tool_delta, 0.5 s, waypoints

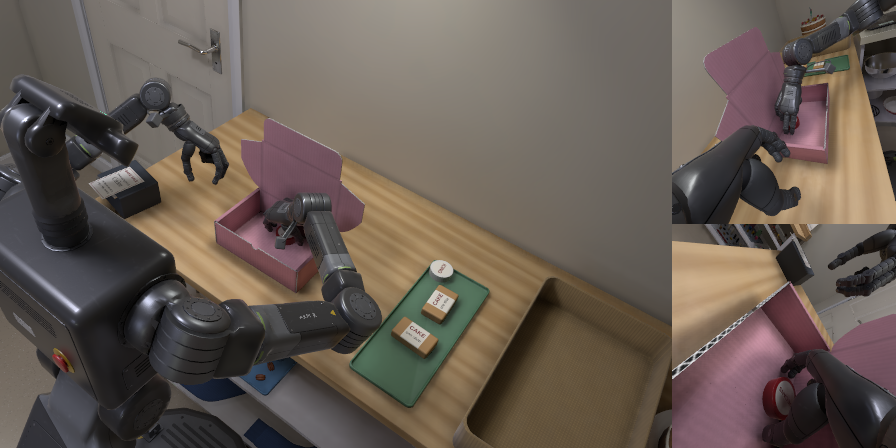R -35 1011 978, 18 95 26, -82 0 57, 77, tips 15 1 125, 24 93 126, 6 92 125, -10 41 64, -22 40 58. L -244 882 1029, 0 97 -26, -100 0 -1, 44, tips 15 -18 125, 24 -76 125, 6 -77 125, -10 -40 66, -22 -39 59. Base. Camera 1893, 7 70 71, 100 -9 0

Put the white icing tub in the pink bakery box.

R489496426500501501500t500500500i500500500m500500500r500499501l501499502 L500500500500500500501t500501500i500500500r500500500l500500500 B500500500
